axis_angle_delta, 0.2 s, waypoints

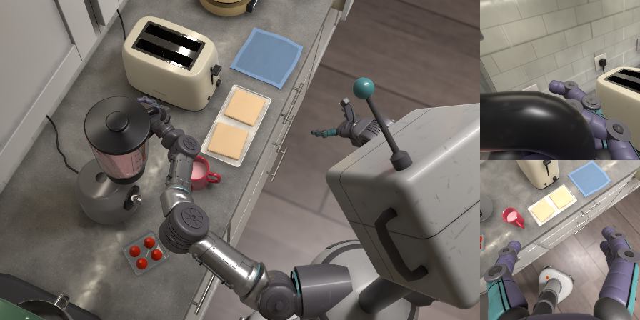R 368 21 417, 59 32 -74, 47 -88 0, 78, tips 0 -45 96, 8 44 97, -8 44 97. L 518 447 333, 83 55 9, 54 -76 -35, 0, tips 0 -4 90, 8 25 29, -8 26 26. Camera -180 317 1519, 40 -7 -92, -11 -99 3

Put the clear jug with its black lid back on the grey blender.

right position: -0.1 -0.1 0.0; gripper: 7.8; thumb: 0.0 0.0 0.0; index: 0.0 0.0 0.0; middle: 0.0 0.0 0.0
left position: 0.5 3.9 0.1; rotation: 0.30 0.29 0.91 5.0; thumb: 0.0 -0.3 -0.1; index: 0.0 -3.3 -1.6; middle: 0.0 -3.5 -1.3
